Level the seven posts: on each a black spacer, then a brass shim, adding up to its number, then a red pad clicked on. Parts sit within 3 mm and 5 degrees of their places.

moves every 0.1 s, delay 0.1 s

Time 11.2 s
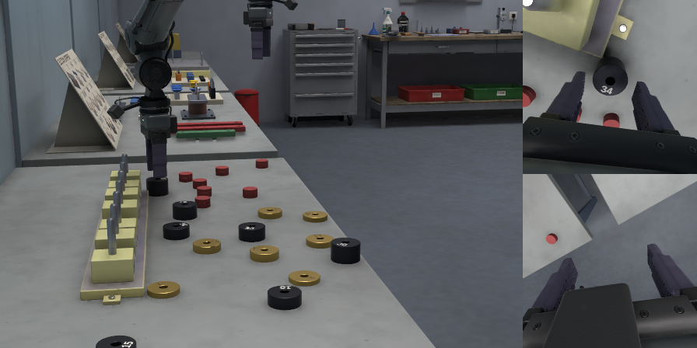C513 R498537773500600500519500598094e553416765 L440590656500600500469500595062e464482598

L500522501500501500460
L501518501500501500460
L500508500500500500460
hold
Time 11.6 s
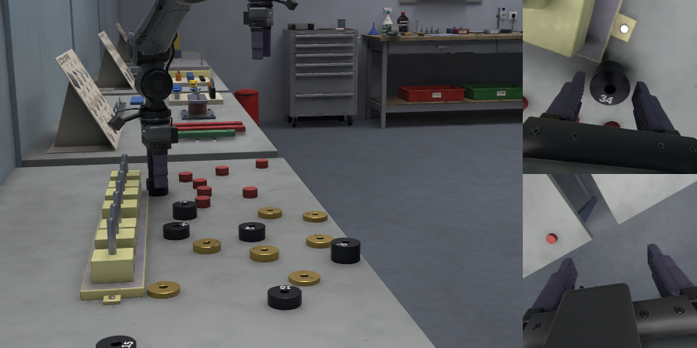C513 R498537773500600500519500598094e553416765 L440597656500600500470500595062e468486602

hold
L500500500500500500460
L500500500500500500490
L500500500500500500490
L500500500500500500490
hold
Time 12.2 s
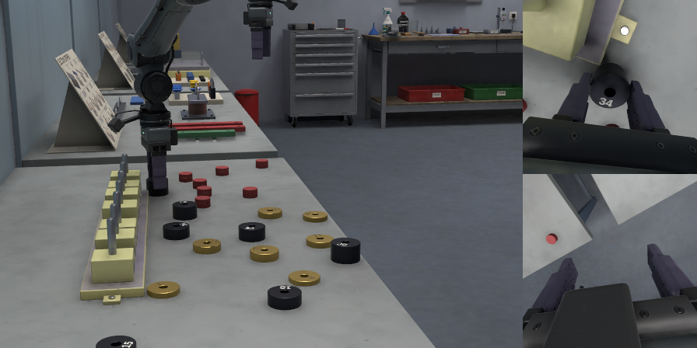C513 R498537773500600500519500598094e553416765 L440597656500600500469500595047e468486602

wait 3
L503487500500501500500
L507472499500502500500
L506461489500502500500
L507457477500502500500e474474457
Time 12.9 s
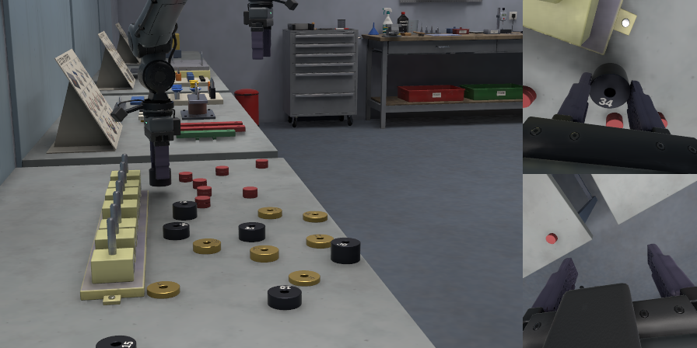C513 R498537773500600500519500598094e553416765 L443587654500600500471500596047e461481594

L505462464500502500500e477475451
L503469457500502499500e483480449
L501476453500502499500e488484448
L500480451500502500500e493486447
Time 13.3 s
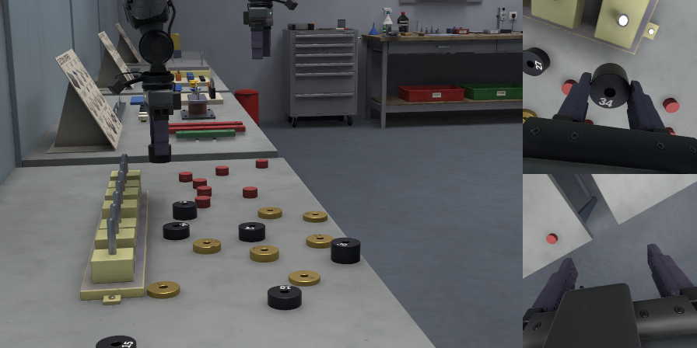C513 R498537773500600500519500598094e553416765 L444573637500600500474500597047e453471571

L499484449500502500500e497486449
L497486448500502499500e501486450
L496489448500502499500e505488451
L496491448500502500500e508488453
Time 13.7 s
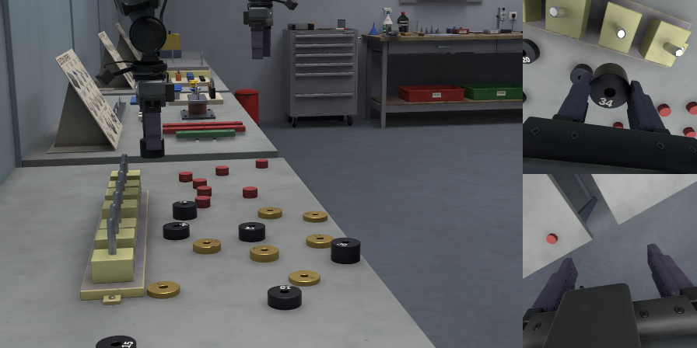C513 R498537773500600500519500598094e553416765 L443567614500600500477500597047e453466548

L496493448500502500500e511488454
L496494448500502500500e514489456
L495495447500502500500e517489457
L495496448500502500500
